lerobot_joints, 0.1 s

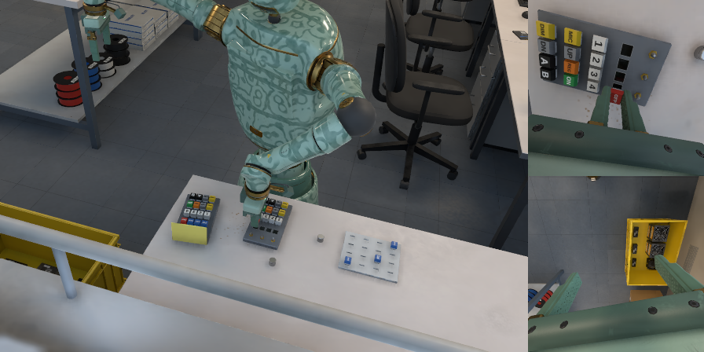R joints 144 75 -111 102 -126 135 -154, 443 -438 1054, 0 0 -100, 76 65 0, 110. L joints -54 135 34 113 116 -58 6, 436 270 788, -10 -5 -99, 89 45 -11, 17. Torso joints 236. Base. Camera 1208 927 1817, -59 -49 -65, -68 73 7
{"right_j1.pos": 143.8, "right_j2.pos": 75.3, "right_j3.pos": -111.2, "right_j4.pos": 102.0, "right_j5.pos": -126.4, "right_j6.pos": 134.9, "right_j7.pos": -153.7, "right_grip.pos": 100, "left_j1.pos": -53.6, "left_j2.pos": 135.0, "left_j3.pos": 34.1, "left_j4.pos": 113.3, "left_j5.pos": 115.8, "left_j6.pos": -57.7, "left_j7.pos": 5.8, "left_grip.pos": 16, "t1.pos": 235.6, "forward.pos": 0.0, "left.pos": 0.0, "turn_left.pos": 0.0}

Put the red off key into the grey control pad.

{"right_j1.pos": 143.7, "right_j2.pos": 75.2, "right_j3.pos": -111.2, "right_j4.pos": 101.9, "right_j5.pos": -126.3, "right_j6.pos": 134.8, "right_j7.pos": -153.6, "right_grip.pos": 100, "left_j1.pos": -55.3, "left_j2.pos": 135.4, "left_j3.pos": 34.1, "left_j4.pos": 112.4, "left_j5.pos": 114.4, "left_j6.pos": -56.4, "left_j7.pos": 5.6, "left_grip.pos": 0, "t1.pos": 235.7, "forward.pos": -0.2, "left.pos": 0.1, "turn_left.pos": 0.0}
